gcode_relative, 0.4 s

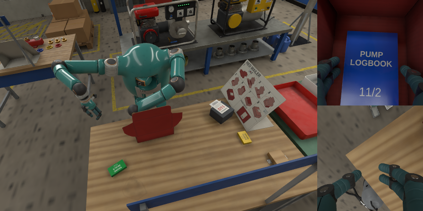R 381 -373 966, 1 0 -100, 45 89 0, 32, tips 0 -25 145, 12 24 147, -12 24 146. L 443 -14 823, -4 40 -92, 100 9 -1, 114, tips 0 66 145, 12 -65 146, -12 -65 146. Base. Camera 1159 2 1812, -68 4 -73, 14 99 -8

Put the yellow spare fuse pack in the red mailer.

T1 G91 G1 X0.0 Y0.0 Z0.0 A0.0 B0.0 C0.0 S31.6
T2 G91 G1 X-0.4 Y0.9 Z47.1 A0.1 B-0.5 C0.0 S86.0
T2 M100 (thumb) 0.0 -13.2 0.1
T2 M100 (index) 0.0 15.3 0.2
T2 M100 (middle) 0.0 17.3 0.1
